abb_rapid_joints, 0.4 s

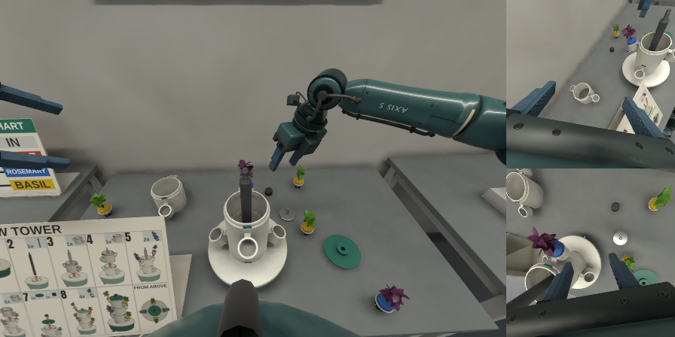R joints 94 38 -90 96 -85 74 31, 509 -103 294, 14 27 -95, 47 -86 -18, 59. L joints 63 94 -40 119 114 -62 132, 425 322 444, 57 -49 -67, -82 -38 -42, 110. Torso joints 427. Base. Camera 114 -4 623, 75 -4 -66, -5 -100 0
T_ROB_R: MoveAbsJ [94.2,38.0,-90.3,96.4,-85.0,74.4,31.0], vmax, fine, tool0;
T_ROB_R: g_MoveTo 58.7;
T_ROB_L: MoveAbsJ [62.8,94.0,-39.7,119.2,113.8,-61.8,132.4], vmax, fine, tool0;
T_ROB_L: g_MoveTo 110.0;
Set_torso [427.0];
Set_base [0.0,0.0,0.0];

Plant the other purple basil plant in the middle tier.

T_ROB_R: MoveAbsJ [85.1,52.7,-87.6,96.7,-80.5,68.0,-2.2], vmax, fine, tool0;
T_ROB_R: g_MoveTo 68.5;
Set_base [-0.1,0.0,0.0];
